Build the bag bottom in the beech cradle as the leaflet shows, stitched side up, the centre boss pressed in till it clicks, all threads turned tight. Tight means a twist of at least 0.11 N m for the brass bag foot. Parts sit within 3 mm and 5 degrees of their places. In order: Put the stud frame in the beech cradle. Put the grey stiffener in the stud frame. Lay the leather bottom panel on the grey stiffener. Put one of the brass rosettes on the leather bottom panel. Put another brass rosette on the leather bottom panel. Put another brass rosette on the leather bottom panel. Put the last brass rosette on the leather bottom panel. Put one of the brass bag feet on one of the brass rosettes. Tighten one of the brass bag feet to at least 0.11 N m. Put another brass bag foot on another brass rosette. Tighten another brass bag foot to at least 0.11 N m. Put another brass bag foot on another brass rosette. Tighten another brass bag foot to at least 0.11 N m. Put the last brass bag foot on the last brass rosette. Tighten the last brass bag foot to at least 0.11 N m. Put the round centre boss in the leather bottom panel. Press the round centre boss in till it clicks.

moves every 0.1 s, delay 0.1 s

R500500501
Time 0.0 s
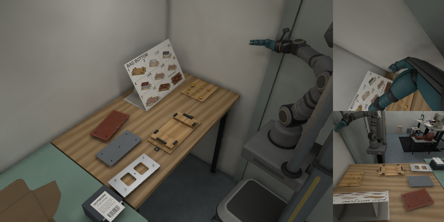C541 R613652561401503513513540591081t513490603i518589604m503590605e657640452

R498501501500499499500
R490506499502496494500
R477516495505490484500
R461528490509481473500
R448542482513471462500e491493520
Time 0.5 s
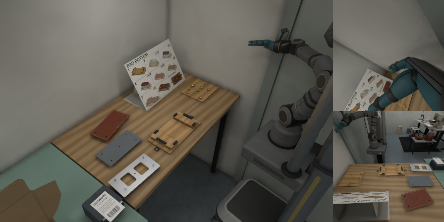C541 R611654560401509509512538592081t513490603i518589604m503590605e657639452

R439556473518459452500e487491526
R436567463523447445500e484491531
R439575454528434441500e482491536
R446578447531422440500e480493539
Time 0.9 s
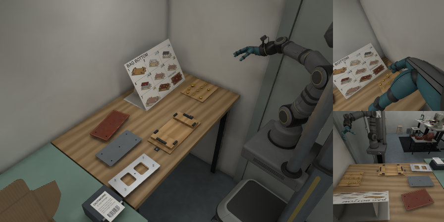C541 R593671551420556478487519597081t513490603i518589604m503590605e653637460

R455575444534410442500e478495542
R463567447535400446500e476498543
R467554452535393452500
R466539458533389458500
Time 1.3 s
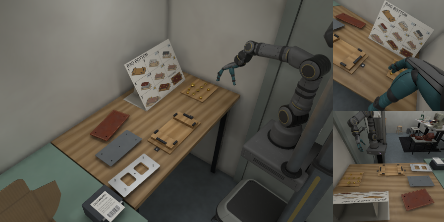C541 R579698533506596471419521555081t513490603i518589604m503590605e646635473

R461526462531389464500e474507541
R455515464529392470500e473510538
R450505463527399475500e473512535
R446496460526408481500e474514531
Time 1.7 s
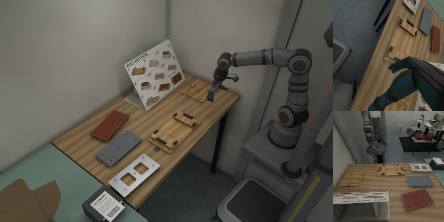C541 R569709522540580545429558460081t513490603i518589604m503590605e638637487

R446489456525419486500e474515526
R448484455524429491500e475515522
R452480455522440495500e477515518
R459478458519450499500e480514514
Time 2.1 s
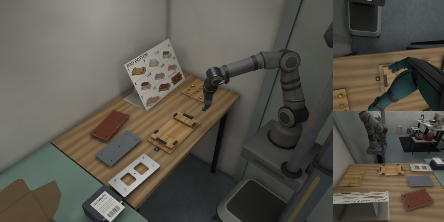C541 R550706509488557581498582442081t513490603i518589604m503590605e629641496

R466479463516461501500e483512511
R475481470513471502500e487509508
R483486479509480502500e491506505
R490491488505488502500e495504503
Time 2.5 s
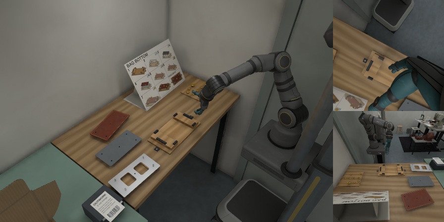C541 R537700497451543576521590463081t513490603i518589604m503590605e623646500

hold
hold
hold
hold
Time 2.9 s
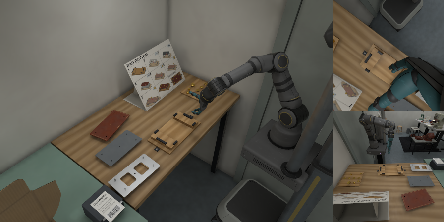C541 R533696492440537570524593472081t513490603i518589604m503590605e621647501

hold
hold
hold
R502499502
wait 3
R500500501
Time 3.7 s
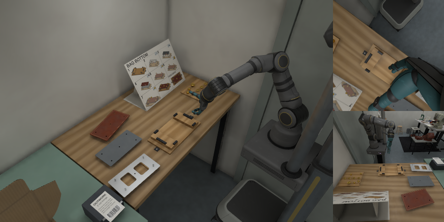C541 R533696493440537571524593472081t513490603i518589604m503590605e622646501

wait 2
B500506501
B499516504
B498528507
B497538509
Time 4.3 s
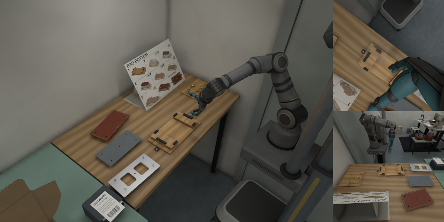C541 R531696489439537570524593471081t513490603i518589604m503590605e620647499

B497548511
B496556513
B496562515
B495567516
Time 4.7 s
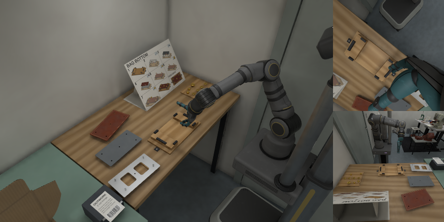C541 R516696469437537568525593472081t513490603i518589604m503590605e606647483

B495569516
B495568516
B496566516
B496562515
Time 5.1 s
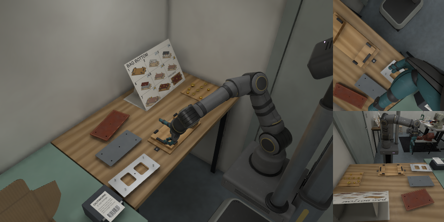C541 R497697440434537565527593474081t513490603i518589604m503590605e587647459

B496556513
B497547511
B498538509
B498527506
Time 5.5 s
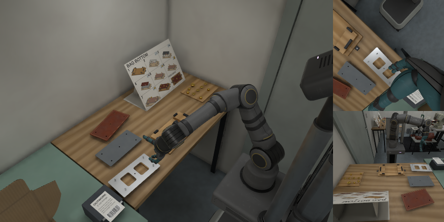C541 R483697417431537563528593475081t513490603i518589604m503590605e571646439

B499515503
hold
hold
hold
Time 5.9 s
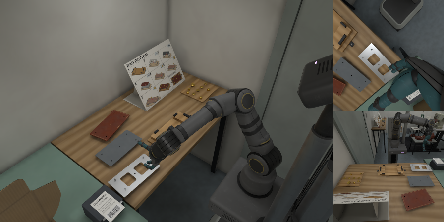C541 R480696412431537562528593475081t513490603i518589604m503590605e567646432

hold
Rt504503501i500496501m500496500
Rt504516501i500495501m500482500
Rt503525502i500492502m500478501
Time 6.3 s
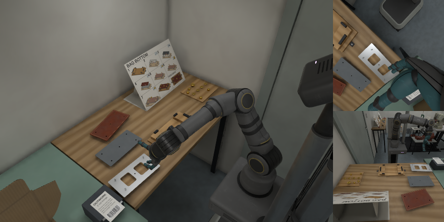C541 R480696412431537562528593475081t513490603i518588605m503589605e567647432

Rt501538500i500491501m499485503
Rt502540494i500491501m500478495
Rt503536491i500493500m501479494
Rt503525490i500493499m501479492
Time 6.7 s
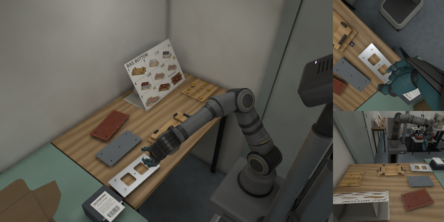C541 R480696412431537562528593475033t517526605i518577606m503566607e567647432

Rt502513494i500493499m501482489
Ri500496499m500483488
Rt500502499m500484486
Rm500487485
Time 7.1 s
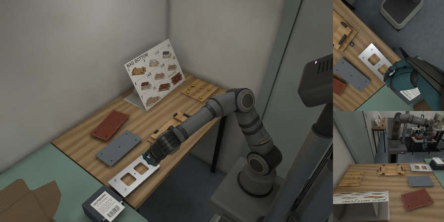C541 R480696412431537562528593475000t520551596i518569605m504537591e567647432

Rm501491486
Rm501496489
Rm500499491
R500501501m500501492
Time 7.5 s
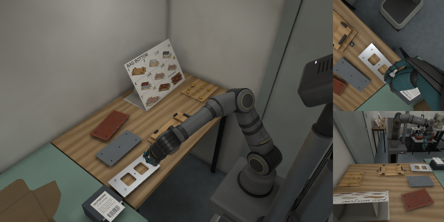C541 R480696412431537562528593475000t520551595i518569605m505526575e567647432

R500505501m500501493e500505500
R501512501m500502494e500512500
R501519501m500501496e500520500
R501526501e500525500
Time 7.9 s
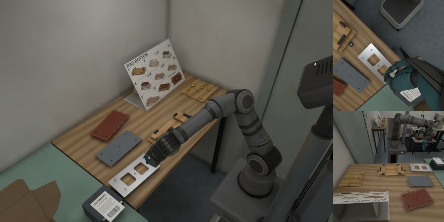C541 R480699412431537562528593475000t520551595i518569605m505528567e566648432

R500532501e499528500
R500532501e499528500
R500529501e499528500
R500527501e500527500
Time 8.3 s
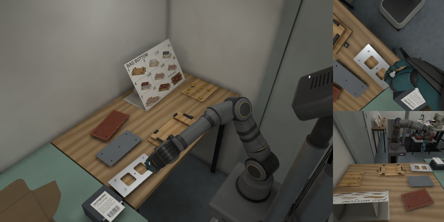C541 R480709412431537562528593475000t520551595i518569605m505529566e566656432

R500527501e500527500
R500525501e500527500
R500526501e500527500
R501526501e500527500
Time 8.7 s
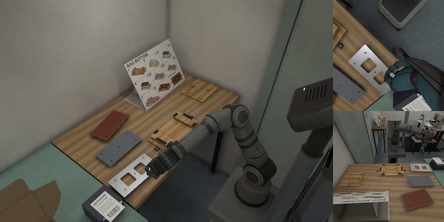C541 R480717412431537562528593475000t520551595i518569605m505529566e566665432

R501527501e500527500
R500526501e500527500
R500526501e500527500
R500526501e500527500
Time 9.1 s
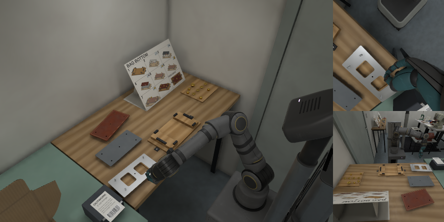C541 R480727412431537562528593475000t520551595i518569605m505529566e566674432

R500526501e500527500
R500526501e500527500
R500523501e501527500
R501518500e501525499
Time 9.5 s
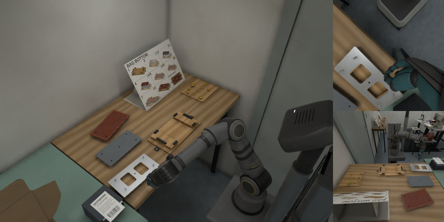C541 R480734412431537562528593475000t520551595i518569605m505529566e566683432

R501511500
hold
hold
hold
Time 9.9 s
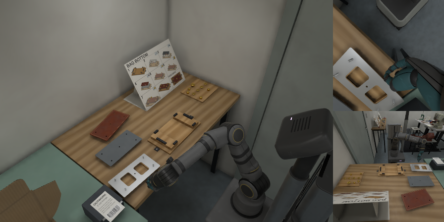C541 R480739412431537562528593475000t520551595i518569605m505529566e567689432

R498504503
R495508506
R491514510
R487517513500501500500
R486514515
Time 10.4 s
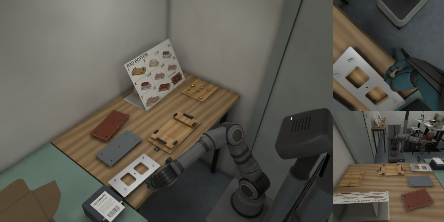C541 R479741413431537562528593475000t520551595i518569605m505529566e566690433

R486508514
R488502512
R490500511
R493500507
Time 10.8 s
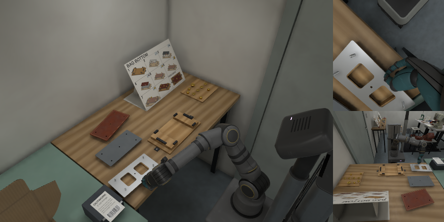C541 R474745418432537563528593475000t520551595i518569605m505529566e562693434

hold
R499500502
hold
hold
Rt500503498i500492500
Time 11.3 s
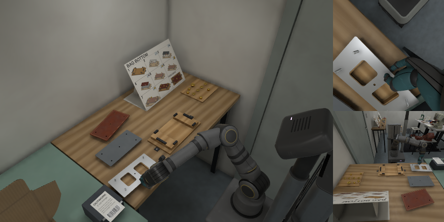C541 R472745419432537563528593475000t520551595i518569605m505529566e562693434

Ri500492501
hold
hold
hold
Rt500502498
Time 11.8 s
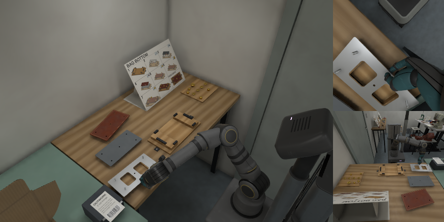C541 R472745419432537563528593475000t520554594i518563606m505529566e562693434

Rt500503498
hold
Rt499502500
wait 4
R500499500
hold
hold
hold
Rt501503496i500494499
Rt502504495i500490500
Rt502505494
Rt501506494
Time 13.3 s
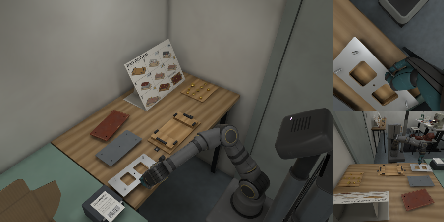C541 R472745419432537563528593475000t520554594i518563606m505529566e562693434

Rt500507495i500492499
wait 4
Rt500504498i499489498
Ri499488498
Rt499505498
Rt499507496
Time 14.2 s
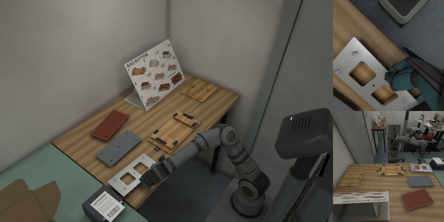C541 R472745419432537563528593475000t520554594i518561607m505529566e562693434

Rt499509495
Rt499510494
Rt499510494
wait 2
R500495500499500502500
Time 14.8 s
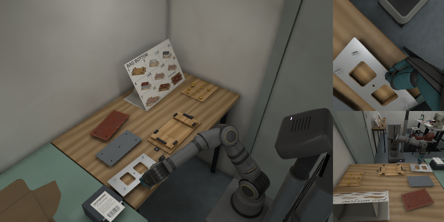C541 R472745419432537563528593475000t519555595i518562607m505529566e562693434

R500490500499500504500
R502482500498500508500
R503476501497500511500
R504475501497500511500e521489503
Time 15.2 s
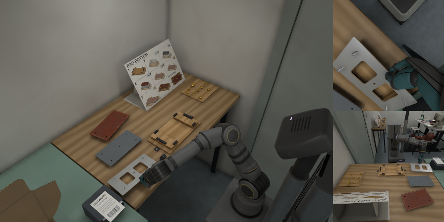C541 R472741419430535562523594474000t519555595i518563608m505529566e563692434

R503480501497500509500
R502487501498500506500
hold
hold
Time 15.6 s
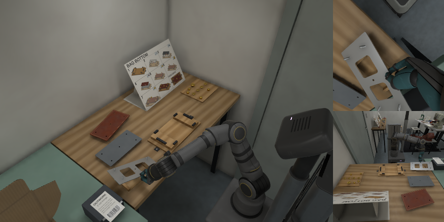C541 R473735419427530561514595470000t519555595i518564608m505529566e569689435

hold
hold
R500500501502499500500
R500501500503497499500
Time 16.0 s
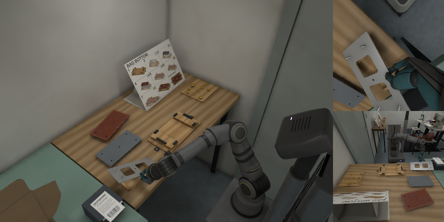C541 R473735419426529561513595470000t519555595i518564608m505529566e570689435

R501502500507495497500
R501504499509492496500
R501505499512490494500
R501507498514488494500
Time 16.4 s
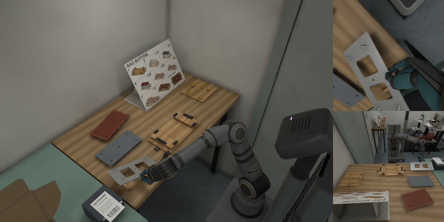C541 R473736419424527558518596478000t519555595i518564608m505529566e569689434

R501507498515488493500
R501508498514489494500
R501508499510492496500
R501510499507495497500
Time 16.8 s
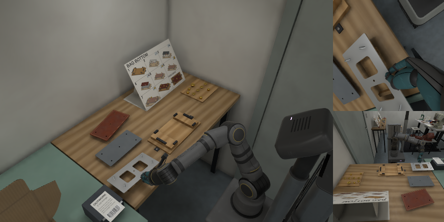C541 R473739418418524552527596497000t519555595i518564608m505529566e568689433

R501510500
R501510500
hold
hold
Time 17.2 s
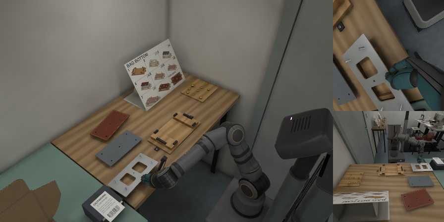C541 R473742417417524551529596502000t519555595i518564608m505529566e567689433

R501501501
hold
hold
R500499501
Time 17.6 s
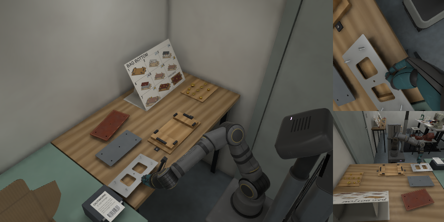C541 R473743417417524551529596502000t519555595i518564608m505529566e567689433

Rt501491503i500507500
Rt502487504i500511499
Rt502486504i500514499
Rt500495501i500511499
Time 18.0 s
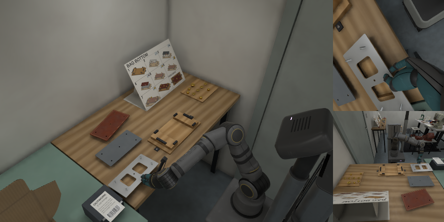C541 R473743417417524551529596502000t520550596i518569608m505528566e567689433

Rt499504499i500503500
Rt499507498i500494501
Rt499506498
hold
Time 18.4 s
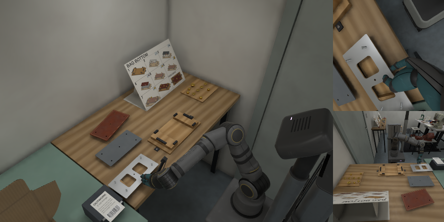C541 R473743417417524551528596502000t520548597i518576607m505528566e567689433

Rt500502499
hold
hold
R504500498
R507500494
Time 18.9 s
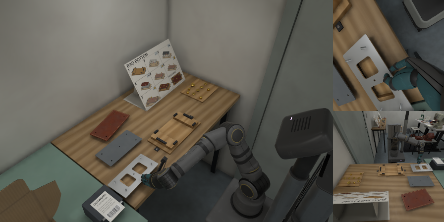C541 R473743417417524551528596502000t520551596i518573608m505528566e567689433

R511500490
R513499488e505497498
R513498488498502500500
R512497490496505499500t500501499
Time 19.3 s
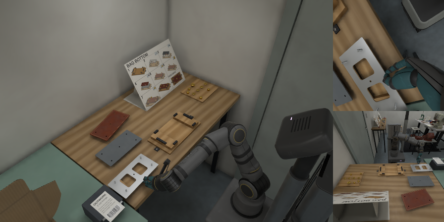C541 R477743414417523551528596502000t520551596i518573608m505528566e568688432

R509495492492509499500
R507493495489512499500
R505491497487514499500
R504491498487514499500t500499501
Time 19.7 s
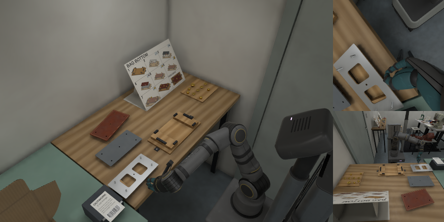C541 R480741411423529556529595491000t520552595i518572608m505528566e568688431

R503493498489511499500
R502495499492508499500
R501497500
Rt500501500
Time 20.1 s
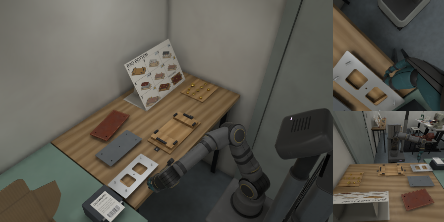C541 R481739411430537561528593476000t520551596i518572608m505528566e567688431

hold
R500499501500501500500
hold
hold
hold
